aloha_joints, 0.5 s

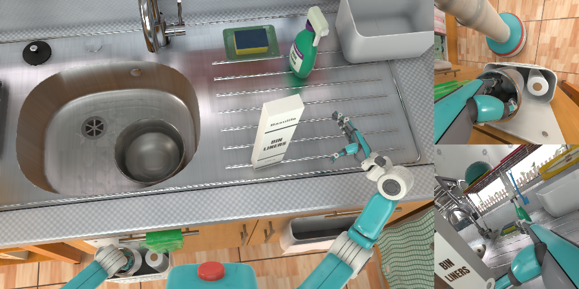R joints 64 50 13 76 93 -78 52, 419 -293 887, 29 95 -7, 96 -30 0, 63, tips 10 -25 70, 14 87 70, 2 88 71, -8 88 69, -21 83 54. L joints 37 79 -59 127 -127 69 114, 268 262 525, 42 56 -72, 28 67 68, 46, tips 14 -32 78, 15 -82 76, 4 -94 74, -9 -86 74, -14 -25 36. Torso joints 228. Camera 102 -11 1676, 38 -4 -92, -11 -99 0
[0.644, 1.375, -1.023, 2.223, -2.210, 1.203, 1.986, 0.72, 0.014, -0.032, 0.078, 0.015, -0.082, 0.076, 0.004, -0.094, 0.074, -0.009, -0.086, 0.074, -0.014, -0.025, 0.036, 1.112, 0.878, 0.225, 1.333, 1.625, -1.369, 0.907, 1.00, 0.010, -0.025, 0.070, 0.014, 0.087, 0.070, 0.002, 0.088, 0.071, -0.008, 0.088, 0.069, -0.021, 0.083, 0.054, 0.228]

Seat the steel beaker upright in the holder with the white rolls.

[0.599, 1.296, -1.056, 2.118, -2.289, 1.149, 1.968, 1.00, 0.031, 0.016, 0.076, 0.015, -0.081, 0.076, 0.003, -0.101, 0.067, -0.015, -0.095, 0.064, -0.014, -0.025, 0.036, 1.111, 0.878, 0.226, 1.334, 1.625, -1.369, 0.907, 1.00, 0.010, -0.025, 0.070, 0.014, 0.087, 0.070, 0.003, 0.087, 0.072, -0.008, 0.088, 0.069, -0.021, 0.084, 0.054, 0.228]
